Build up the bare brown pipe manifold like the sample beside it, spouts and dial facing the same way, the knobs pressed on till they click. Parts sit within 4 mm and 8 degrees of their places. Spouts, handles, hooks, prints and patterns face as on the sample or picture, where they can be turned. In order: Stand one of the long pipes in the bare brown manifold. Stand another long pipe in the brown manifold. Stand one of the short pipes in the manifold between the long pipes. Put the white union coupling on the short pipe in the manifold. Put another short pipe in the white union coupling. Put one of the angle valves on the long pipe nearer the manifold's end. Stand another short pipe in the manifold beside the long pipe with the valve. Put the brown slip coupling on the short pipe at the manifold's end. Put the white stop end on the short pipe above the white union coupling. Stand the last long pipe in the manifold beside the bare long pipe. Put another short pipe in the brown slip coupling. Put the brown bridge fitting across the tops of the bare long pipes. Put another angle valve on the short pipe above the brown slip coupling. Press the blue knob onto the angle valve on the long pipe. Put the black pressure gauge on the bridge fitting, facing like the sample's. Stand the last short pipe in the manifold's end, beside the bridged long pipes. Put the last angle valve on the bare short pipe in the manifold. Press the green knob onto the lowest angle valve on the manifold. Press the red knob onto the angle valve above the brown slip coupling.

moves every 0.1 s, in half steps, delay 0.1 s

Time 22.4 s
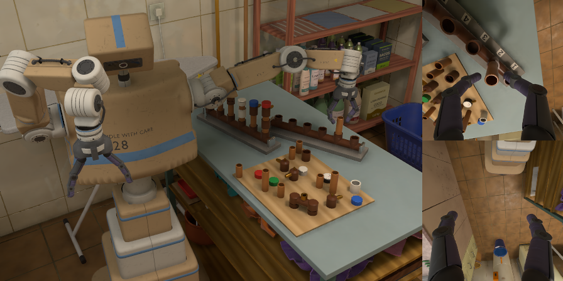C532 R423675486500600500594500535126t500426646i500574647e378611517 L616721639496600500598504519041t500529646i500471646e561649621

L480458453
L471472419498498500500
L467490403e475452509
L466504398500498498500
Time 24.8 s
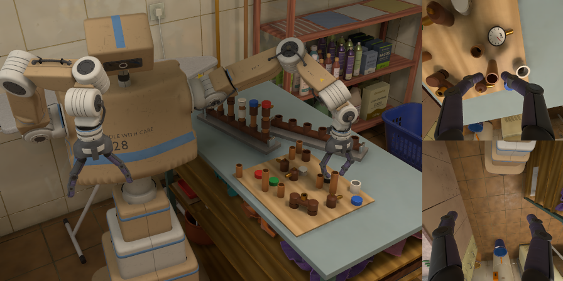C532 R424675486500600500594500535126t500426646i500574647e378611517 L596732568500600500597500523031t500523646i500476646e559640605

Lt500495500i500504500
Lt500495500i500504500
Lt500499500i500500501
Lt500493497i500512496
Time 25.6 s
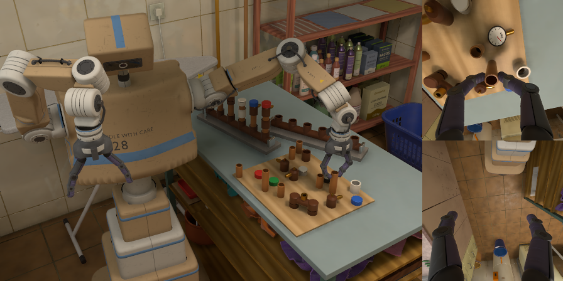C532 R423675486500600500594500535126t500426646i500574647e378611517 L596732567500600500597500524018t500516645i500481646e559640605

hold
hold
L499474506t500469482i500545471
L500452516t500461473i500554456
L506444545500502500500t500461472i500555454
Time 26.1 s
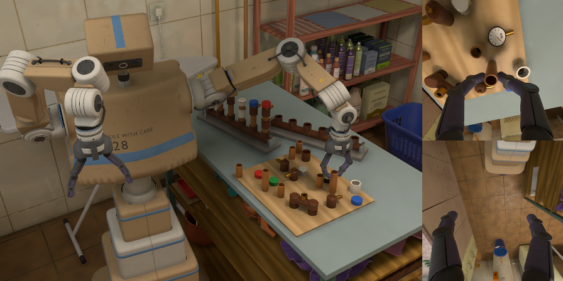C532 R424675486500600500594500535126t500426646i500574647e378611517 L596731568500600500597500524017t500515645i500481646e559639605

L512448574500502502500
L516462591
L517474599500502502500t500462473
L516480603
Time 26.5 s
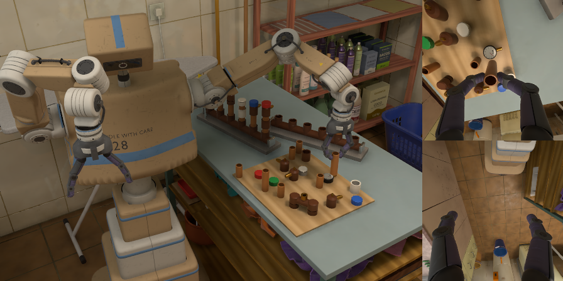C532 R423675486500600500594500535126t500426646i500574647e378611517 L599721582499600499597501523016t500514644i500481645e556635615

L514482605502502500500
L508480606
L502480605502502500500
L493482606502502502500
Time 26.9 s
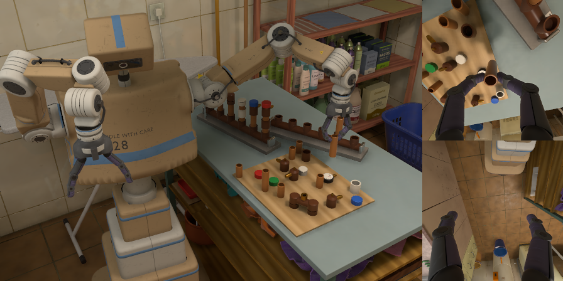C532 R423675486500600500594500535126t500426646i500574647e378611517 L602717604498600499598502522016t500514644i500481645e552634626

L485482607
L478480602502502500500
L472480601502502502500
L468482601
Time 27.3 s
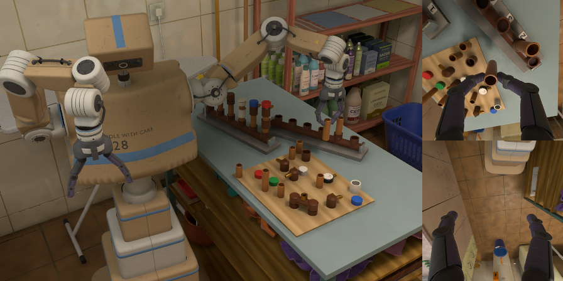C532 R423675486500600500594500535126t500426646i500574647e378611517 L599714627497600499598503520016t500514644i500481645e547632636

L467484596
L465490594502502502500
L468500586
L478514560500502500500
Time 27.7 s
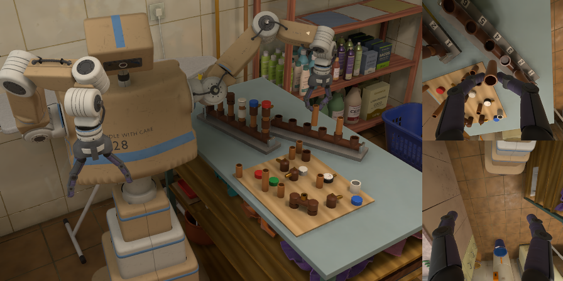C532 R423675486500600500594500535126t500426646i500574647e378611517 L592711649496600499598504519016t500514644i500481645e540629644

L487524533
L492516513502500500500
hold
hold
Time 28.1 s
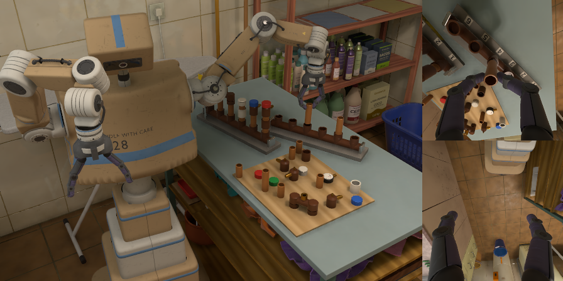C532 R423675486500600500594500535126t500426646i500574647e378611517 L589715658495600499598505518016t500514644i500481645e538631648

hold
L498500500
L498508500500500498500
L496516499
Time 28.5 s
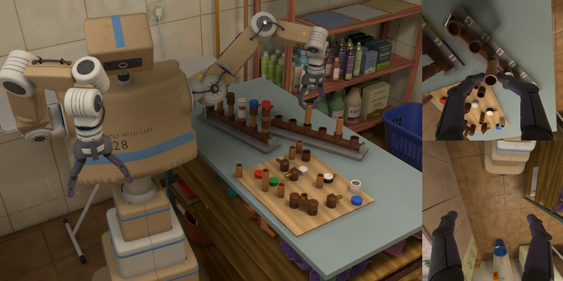C532 R423675486500600500594500535126t500426646i500574647e378611517 L589716658495600499598505519016t500514644i500481645e538631648

L496520501
L498524502
L498530502
L500526500
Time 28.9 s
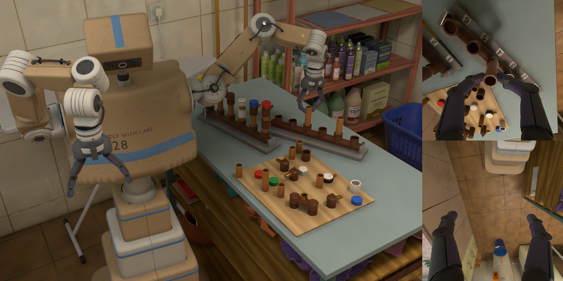C532 R423675486500600500594500535126t500426646i500574647e378611517 L589719657497600499598504519016t500513644i500480645e538633650

L500524500
L500522502
hold
hold
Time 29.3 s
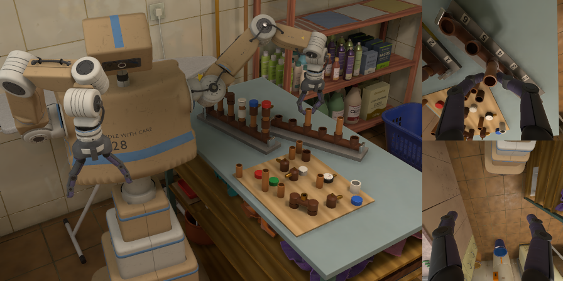C532 R423675486500600500594500535126t500426646i500574647e378611517 L589721658496600499598504519016t500513643i500480645e539635650

hold
L498516500
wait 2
L500496502
L498494500
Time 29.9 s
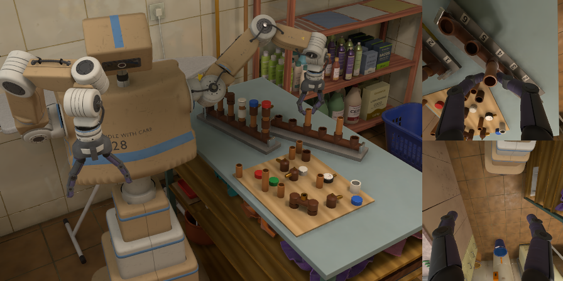C532 R423675486500600500594500535126t500426646i500574647e378611517 L589721657496600499598504519016t500513643i500480645e539635650

L498496500
hold
hold
hold
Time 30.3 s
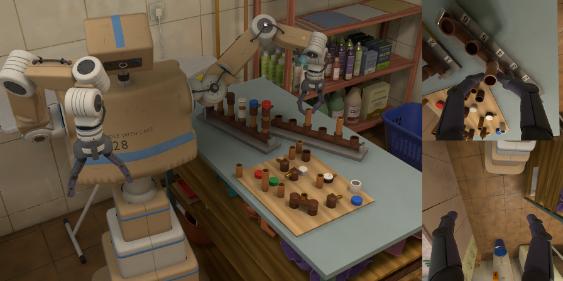C532 R423675486500600500594500535126t500426646i500574647e378611517 L589721657496600499598504519016t500513644i500480645e538634650

Lt500470482i500547470
Lt500489495i500519493
Lt500501500i500499500
Lt500503500i500498500
Lt500504500i500496500
Lt500512501i500492500
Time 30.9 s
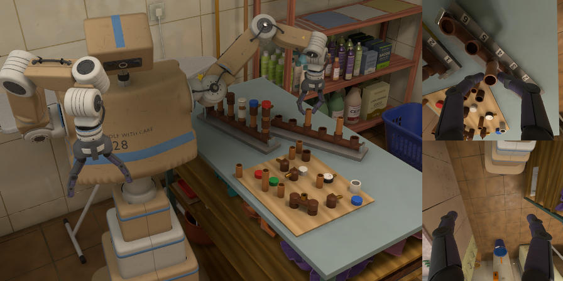C532 R423675486500600500594500535126t500426646i500574647e378611517 L589721657496600499598504519023t500517644i500477646e538634650

Li500492500
Lt500508501i500496500
Lt500503501
Li500501500
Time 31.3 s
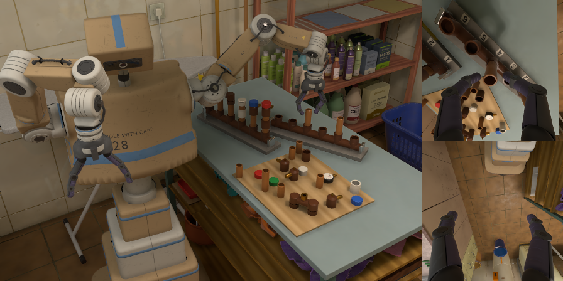C532 R423675486500600500594500535126t500426646i500574647e378611517 L589721657496600499598504519041t500528645i500470646e538634650

L496492501
L494476497t500501500
L492460487
L479462459
L467474431
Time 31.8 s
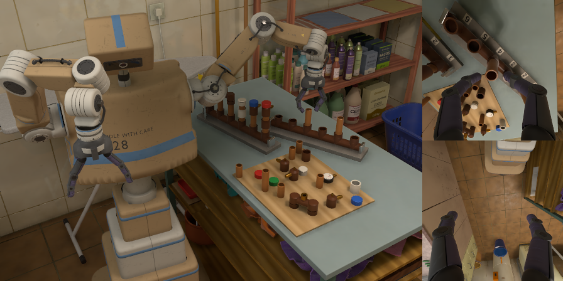C532 R423675486500600500594500535126t500426646i500574647e378611517 L589717656496600499598504518041t500529646i500471646e537631649

L459492416500498498500
L458506409
L458514407498498500500
L458516407
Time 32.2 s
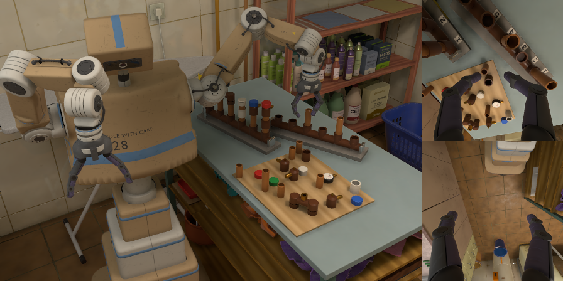C532 R423675486500600500594500535126t500426646i500574647e378611517 L581715638498600500598502519041t500529646i500471646e531628651

L458516409498498500500
L456516407
L458514409
L460516410498498500500
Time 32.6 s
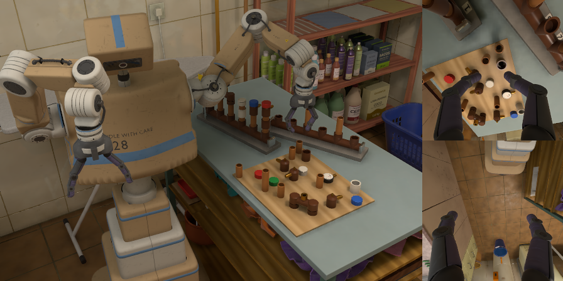C532 R423675486500600500594500535126t500426646i500574647e378611517 L573719618498600500598501521041t500529646i500471646e534631651

L460516410e541510463
L458516409e541502449
L458514411498498500500e546510444
L456516407498498498500e553522437
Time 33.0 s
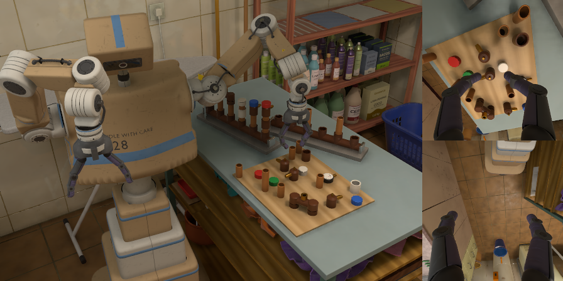C532 R423675486500600500594500535126t500426646i500574647e378611517 L564723598499600500598501521041t500529646i500471646e543632643

L458516407e553524425
L460516410e542512413
L461520414498498500500e531502407
L464524422
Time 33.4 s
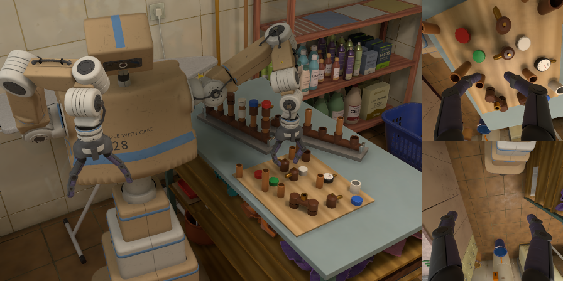C532 R424675486500600500594500535126t500426646i500574647e378611517 L556727577500600501598500522041t500529646i500471646e553636627

L473528446
L486526472
L494514487
hold
